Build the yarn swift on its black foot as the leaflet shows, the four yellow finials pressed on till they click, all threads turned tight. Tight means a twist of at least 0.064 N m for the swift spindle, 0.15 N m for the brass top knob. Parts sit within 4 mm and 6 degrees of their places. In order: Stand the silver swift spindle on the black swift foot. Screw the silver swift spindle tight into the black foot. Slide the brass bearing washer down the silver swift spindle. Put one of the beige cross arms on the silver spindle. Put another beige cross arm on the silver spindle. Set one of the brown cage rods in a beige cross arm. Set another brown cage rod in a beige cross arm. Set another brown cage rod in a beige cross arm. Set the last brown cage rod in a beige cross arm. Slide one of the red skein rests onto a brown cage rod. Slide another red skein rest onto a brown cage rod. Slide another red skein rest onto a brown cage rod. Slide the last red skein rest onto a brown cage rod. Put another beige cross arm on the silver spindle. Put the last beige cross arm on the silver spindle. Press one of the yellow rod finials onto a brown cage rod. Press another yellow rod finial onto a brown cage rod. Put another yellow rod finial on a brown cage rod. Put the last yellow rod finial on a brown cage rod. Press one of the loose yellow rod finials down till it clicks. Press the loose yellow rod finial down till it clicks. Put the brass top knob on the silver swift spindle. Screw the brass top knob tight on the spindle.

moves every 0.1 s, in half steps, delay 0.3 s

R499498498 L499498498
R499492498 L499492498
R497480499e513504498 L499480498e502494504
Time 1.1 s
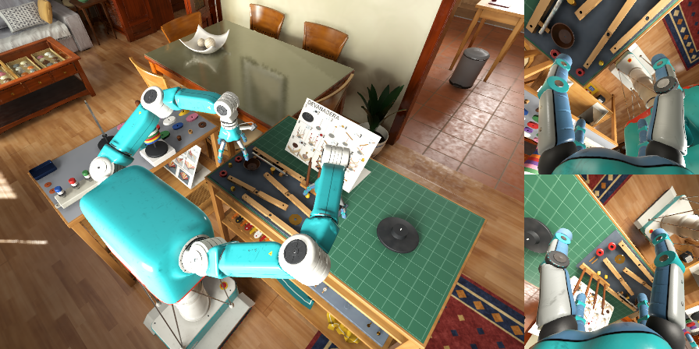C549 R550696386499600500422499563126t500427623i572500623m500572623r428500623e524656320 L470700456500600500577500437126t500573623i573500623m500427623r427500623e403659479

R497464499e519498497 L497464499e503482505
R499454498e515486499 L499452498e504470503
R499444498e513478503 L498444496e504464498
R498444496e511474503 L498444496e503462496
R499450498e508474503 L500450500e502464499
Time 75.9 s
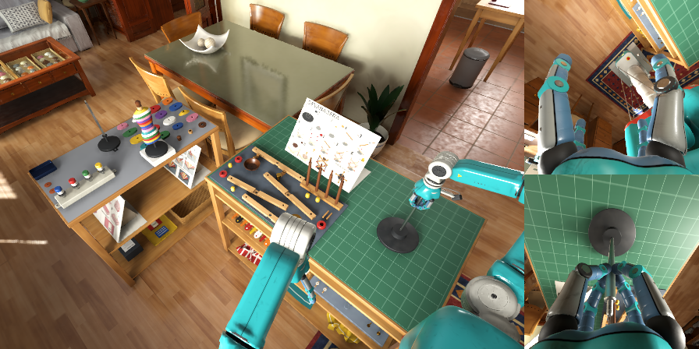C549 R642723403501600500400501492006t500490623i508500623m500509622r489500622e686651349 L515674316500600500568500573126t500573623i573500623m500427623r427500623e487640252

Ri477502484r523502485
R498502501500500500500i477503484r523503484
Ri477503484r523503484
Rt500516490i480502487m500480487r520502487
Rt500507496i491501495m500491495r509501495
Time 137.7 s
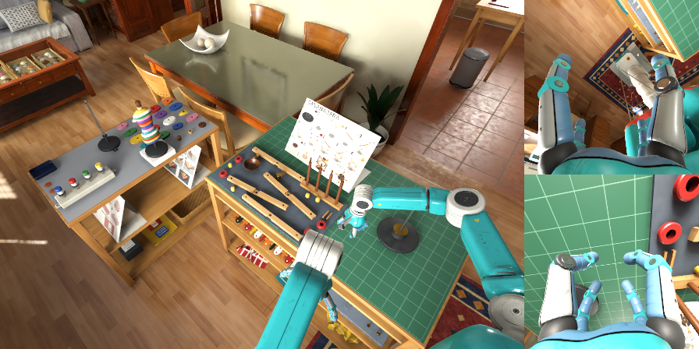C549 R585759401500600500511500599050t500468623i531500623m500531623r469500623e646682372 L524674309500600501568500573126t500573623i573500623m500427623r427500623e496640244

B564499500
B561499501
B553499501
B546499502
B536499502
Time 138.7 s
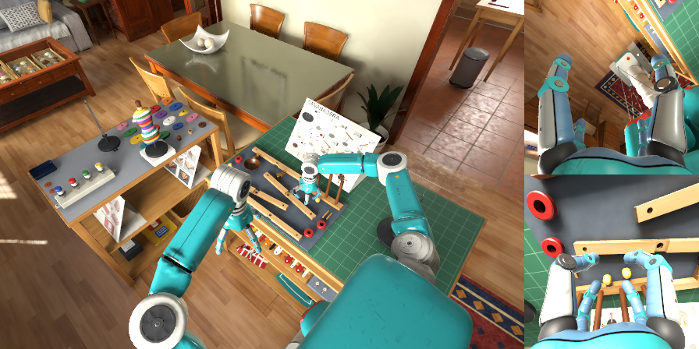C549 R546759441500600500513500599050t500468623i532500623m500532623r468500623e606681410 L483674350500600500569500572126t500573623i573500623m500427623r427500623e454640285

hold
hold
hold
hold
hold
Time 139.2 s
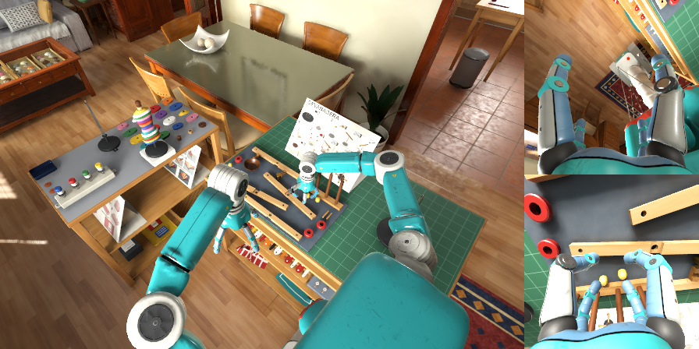C549 R545759441500600500512500599050t500468623i532500623m500532623r468500623e606682411 L482674349500600500569500572126t500573623i573500623m500427623r427500623e454640285

hold
R495510494500498500500
R492520488500496500500
R495526489
R497524495
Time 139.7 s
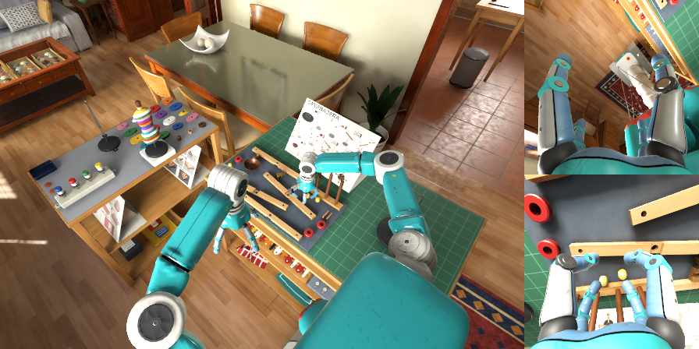C549 R545759441500600500512500599050t500468623i532500623m500532623r468500623e606682410 L482674349500600500569500572126t500573623i573500623m500427623r427500623e454640285

R501516497
R502506499
hold
hold
hold
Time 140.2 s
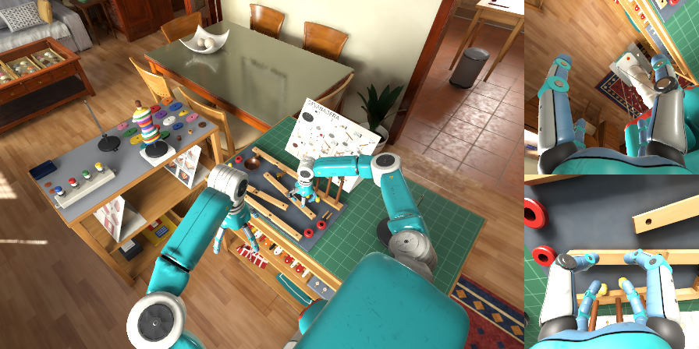C549 R543764439500600500510500599050t500468623i532500623m500532623r468500623e604684410 L482674349500600500569500572126t500573623i573500623m500427623r427500623e454640285

R500516500
R499530503
R499536503500498500500
R499534503
R500530500
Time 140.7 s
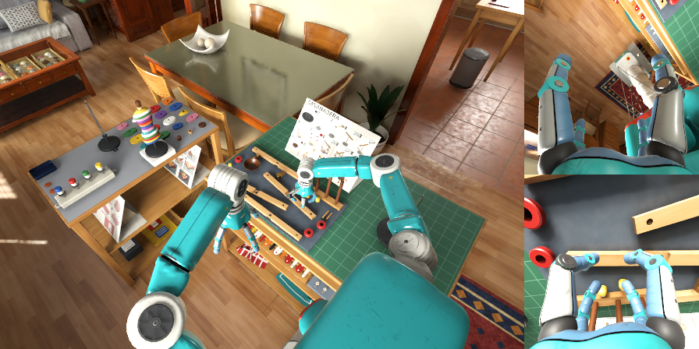C549 R543767439500600500510500599050t500468623i532500623m500532623r468500623e604685410 L483674349500600500569500572126t500573623i573500623m500427623r427500623e454640285

R499526498
R499520498
R502516499
R502512499
R502508499
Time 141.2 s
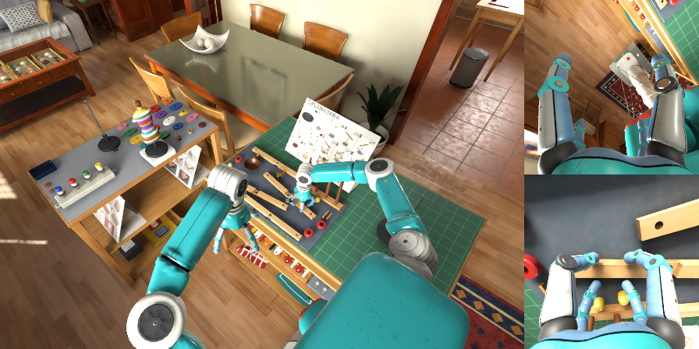C549 R543774440500600500510500600050t500468623i532500623m500532623r468500623e601690410 L483674349500600500569500572126t500573623i573500623m500427623r427500623e454640285

R500504500
hold
hold
hold
Rt500505500i495500500m500495500r504500500
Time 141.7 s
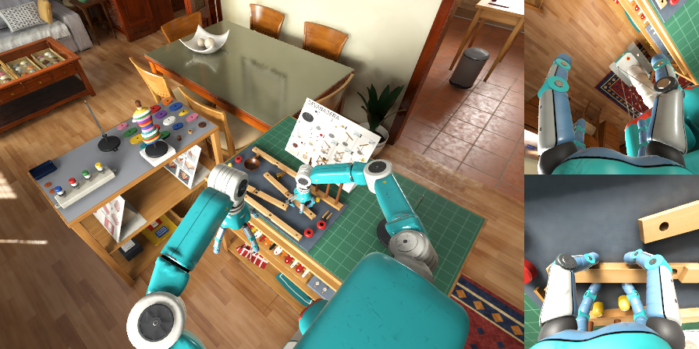C549 R543777440500600500510500600050t500468623i532500623m500532623r468500623e600692410 L482674349500600500569500572126t500573623i573500623m500427623r427500623e454640285

hold
Rt500505500i495500500r504500500
Rt500505500i495500500m500495500r504500500
Rt500505500i495500500m500496500r504500500
Rt500503500i495500500m500495500r504500500
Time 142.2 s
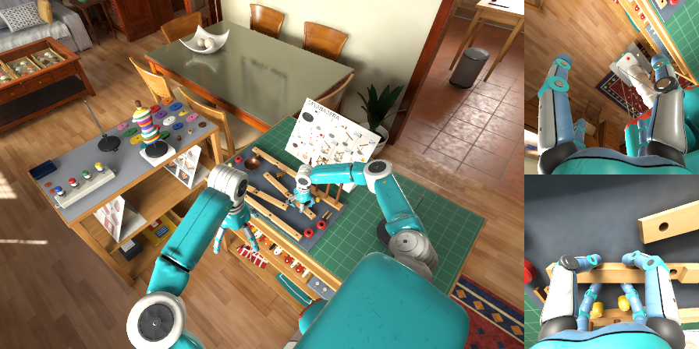C549 R543776440500600500510500600042t500473623i528500623m500528623r471500623e600692410 L483674349500600500569500572126t500573623i573500623m500427623r427500623e454640285

Rt500499500i497500500m500501500r504500500
R502502499t500506498i493500497m500492497r507500498
Rt500515494i481500491m500480491r518500492
Rt500522489i471500483m500470484r528500485
R501488497t500522488i470500482m500470483r529500483
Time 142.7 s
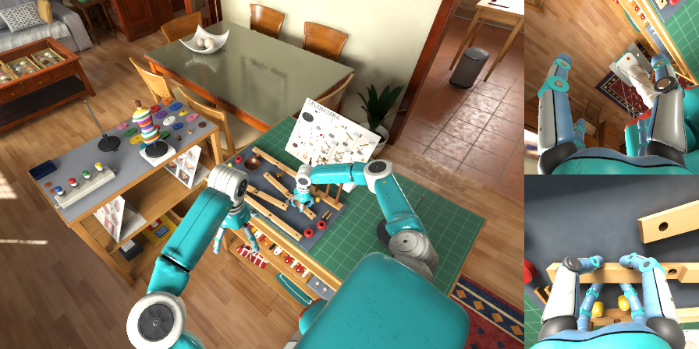C549 R543776440500600500510500600037t500475624i524500624m500526623r475500623e600692410 L483674349500600500569500572126t500573623i573500623m500427623r427500623e454640285

R501464497
R502442499501504502500
R502432499500510500500
R502420499500520500500
R500406500500534500500
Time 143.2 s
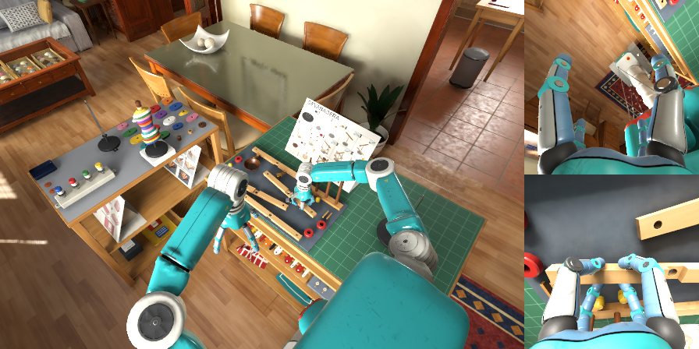C549 R543771440500600500510500600031t500479622i522500622m500523622r477500622e601690410 L483674349500600500569500572126t500573623i573500623m500427623r427500623e454640285

R500392500500544500500
R502386499500548500500
R501384497501550502500
R501382497500550500500
R502382499498548501500
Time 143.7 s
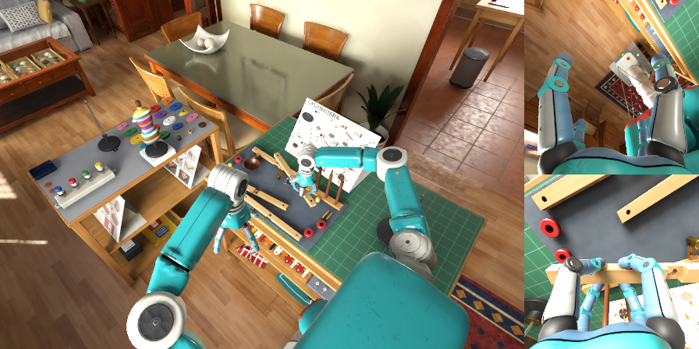C549 R543746440500600500538500593031t500479622i522500622m500523622r477500622e606677411 L483674349500600500569500572126t500573623i573500623m500427623r427500623e454640285

R502384499498548501500e499446494
R502392499500546500500
R504404498502542499500
R503424496500532500500
R501446497500522500500
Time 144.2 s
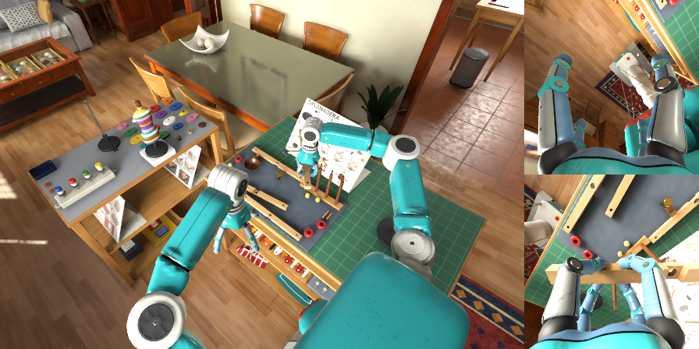C549 R543714440500600499575501566031t500479622i522500622m500523622r477500622e608664409 L483674349500600500569500572126t500573623i573500623m500427623r427500623e454640285

R500468500500514500500
hold
R502498499
hold
hold
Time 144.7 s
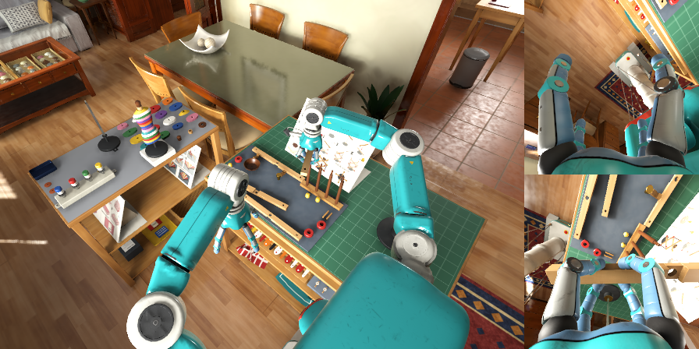C549 R543698440500600499589500546031t500479622i522500622m500523622r477500622e607657408 L483674349500600500569500572126t500573623i573500623m500427623r427500623e454640285

B496500501
B484500502
B469500502
B458501497
B452502496
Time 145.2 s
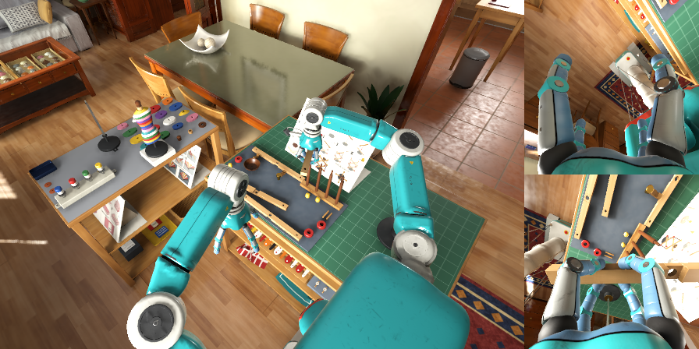C549 R543698440500600499588500547031t500479622i522500622m500523622r477500622e607657408 L483674348500600500569500573126t500573623i573500623m500427623r427500623e454640284

B452502498
B460502499
B473502499
B487502499
hold
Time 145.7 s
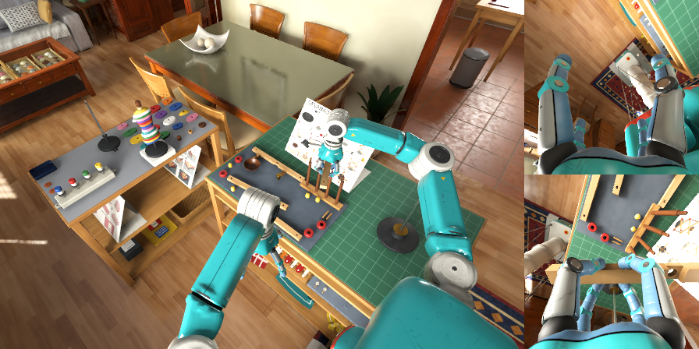C549 R559697423500600500588501548031t500479622i522500622m500523622r477500622e622657394 L501674331500600501568500573126t500573623i573500623m500427623r427500623e471640268

hold
hold
hold
hold
hold
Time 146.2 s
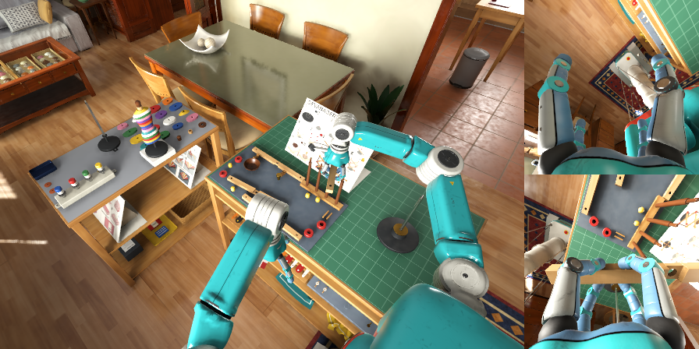C549 R563698420500600499588500547031t500479622i522500622m500523622r477500622e628657389 L504674328500600500568500573126t500573623i573500623m500427623r427500623e476640263

hold
hold
hold
R523498488500510500500 B500500500
R548498475500522500500
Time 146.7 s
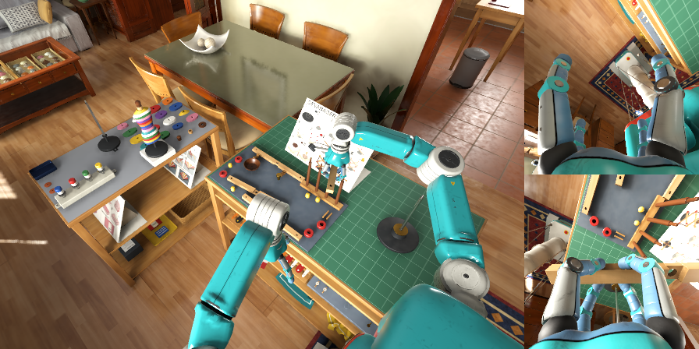C549 R563698420500600499588500547031t500479622i522500622m500523622r477500622e628657389 L504674328500600500568500573126t500573623i573500623m500427623r427500623e476640264

R572496465500532500500
R588494457500538500500
R595496453500542500500
R601500451500546500500
R602504450500548500500
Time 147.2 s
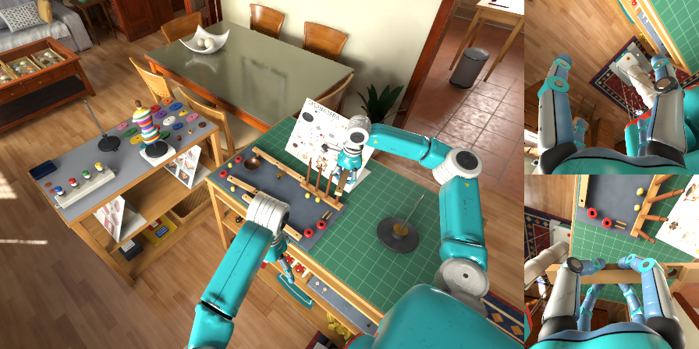C549 R575697415500600500595500530031t500479622i522500622m500523622r477500622e638655386 L504674328500600500568500573126t500573623i573500623m500427623r427500623e476640264

R604508449500546500500
R602512450500546500500
R601518451500546500500
R594520456500544500500e565486412
R583520460499538498500e552492422
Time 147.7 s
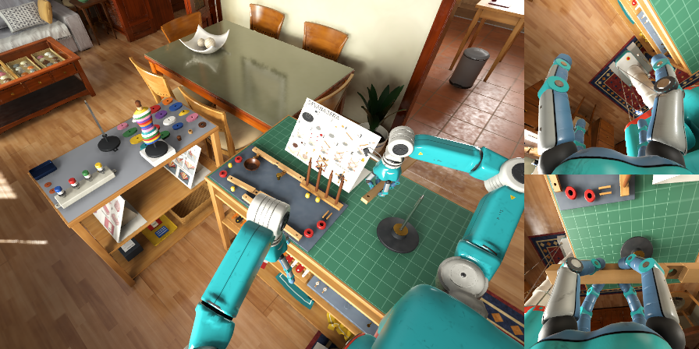C549 R602698402499600500599501487031t500479622i522500622m500523622r477500622e665650371 L504674328500600500568500573126t500573623i573500623m500427623r427500623e476640264

R558526473499526498500e531496446
R534534483499516498500
R512524494
hold
R502502499
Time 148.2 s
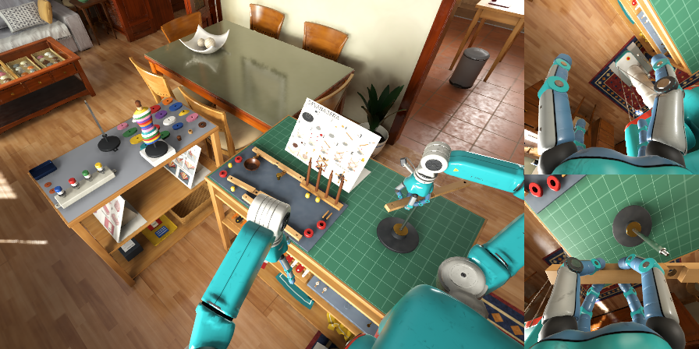C549 R624705391500600500589500454031t500479622i522500622m500523622r477500622e682646348 L504674328500600500568500573126t500573623i573500623m500427623r427500623e476640264

hold
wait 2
R496502506499500498500
R493504513
R493504517498500496500
R493504517500500496500
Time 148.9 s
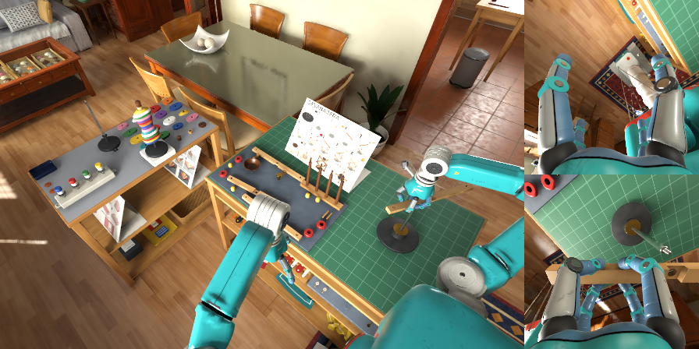C549 R624706391500600500589500453031t500479622i522500622m500523622r477500622e682646347 L504674328500600500568500573126t500573623i573500623m500427623r427500623e476640263

R492504515500500496500
R491504514
R496510509
R499514503
R502518499
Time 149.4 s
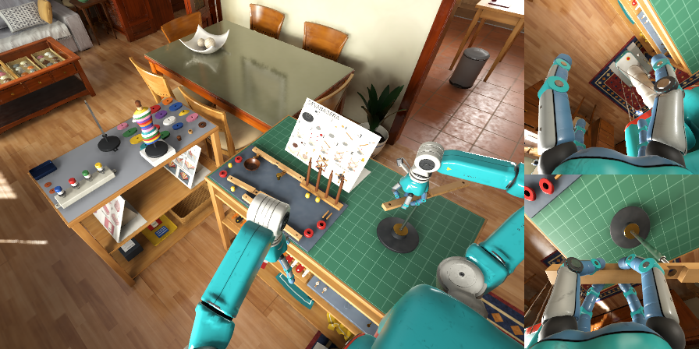C549 R622706396503600499588497453031t500479622i522500622m500523622r477500622e679647353 L504674328500600500568500573126t500573623i573500623m500427623r427500623e476640264

R501518497
R501518497
R502516499
R502518499
R501522497
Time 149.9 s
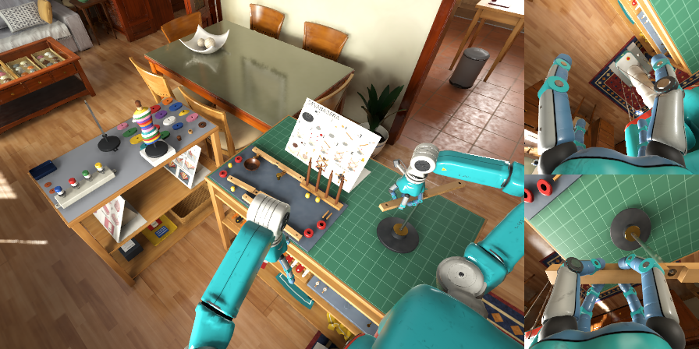C549 R622710397504600499588496454031t500479622i522500622m500523622r477500622e677647355 L504674328500600500568500573126t500573623i573500623m500427623r427500623e476640264

R499530498t500520490i471501483m500470483r529501483
R500540500
R500554500
R502566499
R501578497
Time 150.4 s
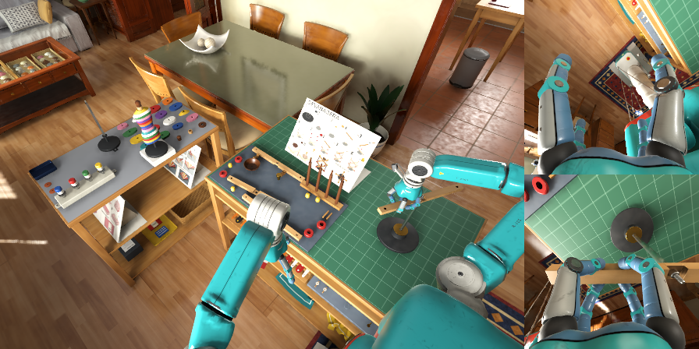C549 R622715397504600499588496453031t500479622i522500622m500523622r477500622e677647356 L504674328500600500568500573126t500573623i573500623m500427623r427500623e476640264

R499586498
R500592500
R500592500
R501584497
R501574497
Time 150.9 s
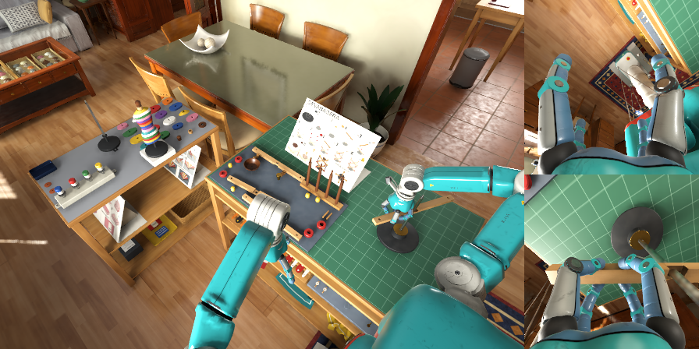C549 R622734397504600499588496453031t500479622i522500622m500523622r477500622e673649361 L504674328500600500568500573126t500573623i573500623m500427623r427500623e476640264

R500564500
R499556498500498500500
R500546500
R500536500
R499530498
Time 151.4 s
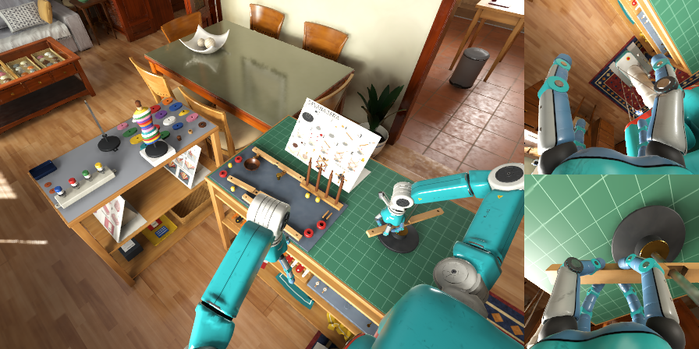C549 R622756397504600499588496453031t500479622i522500622m500523622r477500622e667656371 L504674328500600500568500573126t500573623i573500623m500427623r427500623e476640263

R499522498
R499516498
R499512498
R499508498
hold
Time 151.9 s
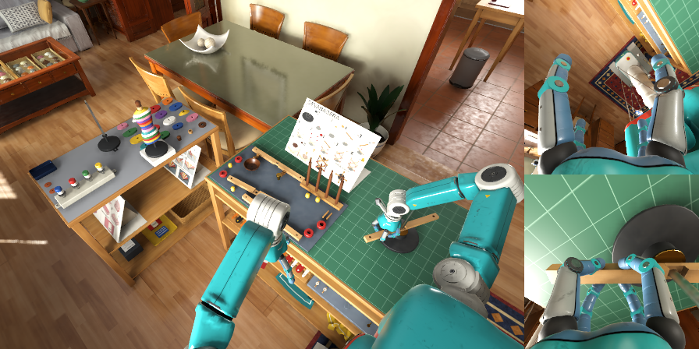C549 R622765397504600499589496454031t500479622i522500622m500523622r477500622e664661374 L504674328500600500568500573126t500573623i573500623m500427623r427500623e476640263

R500504500
hold
hold
Rt500515492i478501488m500477488r523501488
Rt500505498i492500497m500492497r508500497
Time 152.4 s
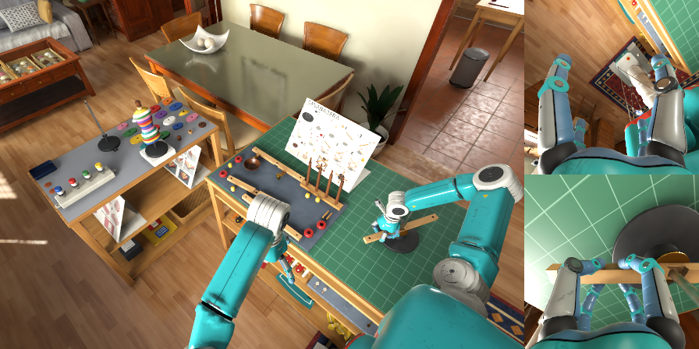C549 R622767397504600499589496454031t500479622i522500622m500523622r477500622e664662375 L504674328500600500568500573126t500573623i573500623m500427623r427500623e476640264

Rt500499500i501500500m500501500r499500500
Rt500498500i502500500m500502500r498500500
R499502498t500497500i503500500m500503500r497500500
Rt500496500i504500500m500503500r497500500
Rt500492500i508500500m500507500r493500500
hold
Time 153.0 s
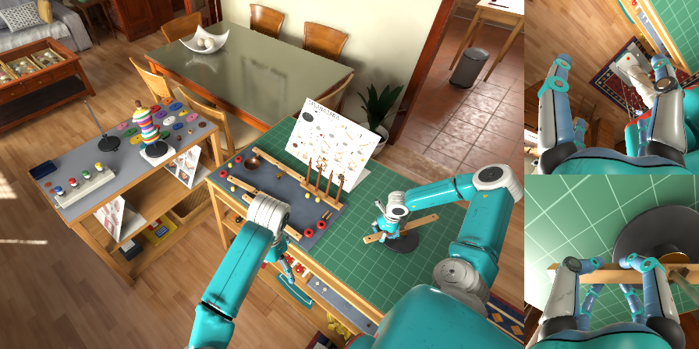C549 R622767397504600499589496454036t500476623i524500623m500526623r475500623e664662375 L504674328500600500568500573126t500573623i573500623m500427623r427500623e476640264

Rt500496500i504500500m500503500r497500500
hold
R502498499
R502474499
R498450501500502500500
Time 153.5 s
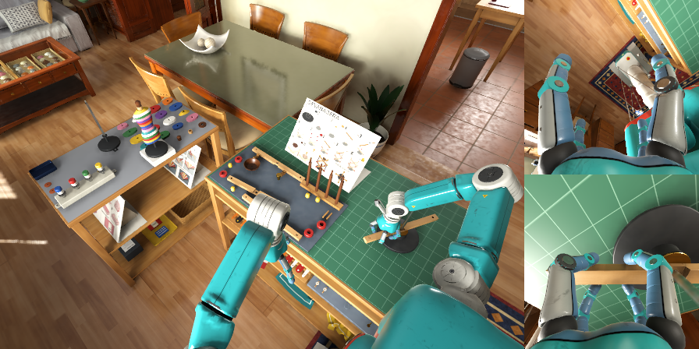C549 R621767397504600499589496454050t500468623i531500623m500532623r468500623e664662375 L504674328500600500568500573126t500573623i573500623m500427623r427500623e476640264

R479444504500508500500
R454454506500514500500
R421478513500524500500
R395498518501532502500e438528550
R384506519501536502500e423532555
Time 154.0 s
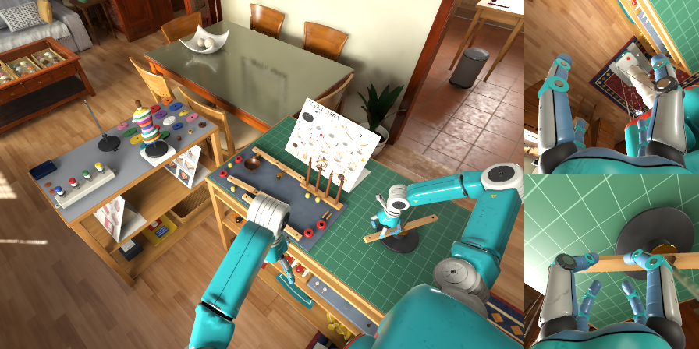C549 R617756398504600499586496449050t500468623i531500623m500532623r469500623e665658373 L504674328500600500568500573126t500573623i573500623m500427623r427500623e476640264

R380504521501536502500
R381508518501538502500
R381506518501538502500
R381506518501536502500
R382506520503536501500
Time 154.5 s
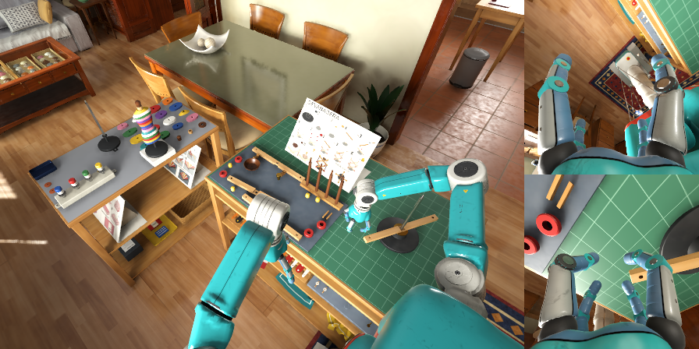C549 R589756402502600498568497426050t500468623i531500623m500532623r469500623e650665384 L504674328500600500568500573126t500573623i573500623m500427623r427500623e476640263

R382504520503536501500
R381504518501536502500e391520507
R383506517501536502500
R384506519504536503500
R387508517504536503500
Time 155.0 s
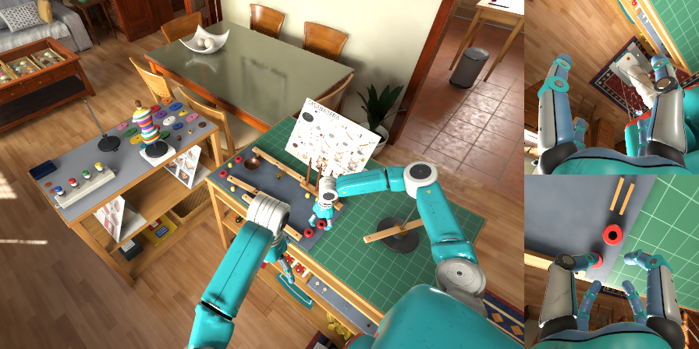C549 R552757408501600498535498406050t500468623i531500623m500532623r469500623e616676392 L504674328500600500568500573126t500573623i573500623m500427623r427500623e476640263

R396510517503532501500
R429522512501522502500
R462534506501512502500
R488526504
R499510503
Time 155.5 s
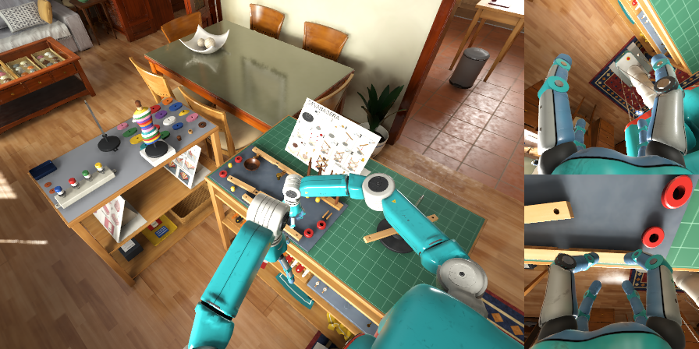C549 R525759412501600499508499400050t500468623i531500623m500532623r469500623e591683387 L504674328500600500568500573126t500573623i573500623m500427623r427500623e476640263

hold
hold
hold
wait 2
R502516499
R504532500
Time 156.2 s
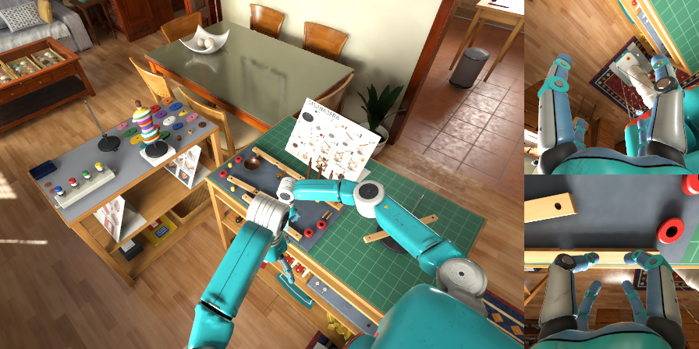C549 R522764413500600500504500400050t500468623i531500623m500532623r469500623e584687383 L504674328500600500568500573126t500573623i573500623m500427623r427500623e476640263

R505538502
R504536500
R502530499
R502526499502502499500
R502522499
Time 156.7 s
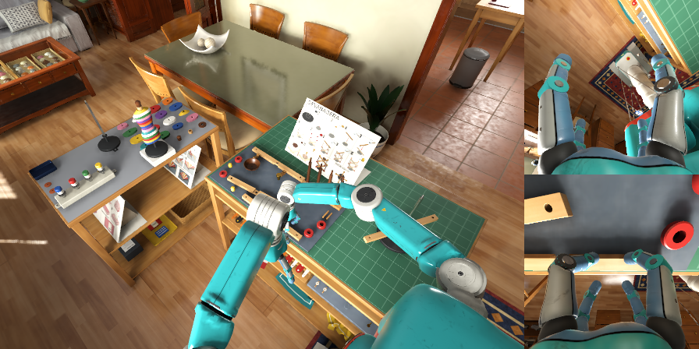C549 R523771413500600500504500400050t500468623i531500623m500532623r469500623e583692382 L504674328500600500568500573126t500573623i573500623m500427623r427500623e476640263

R502516499
R500512500
R500510500
hold
hold
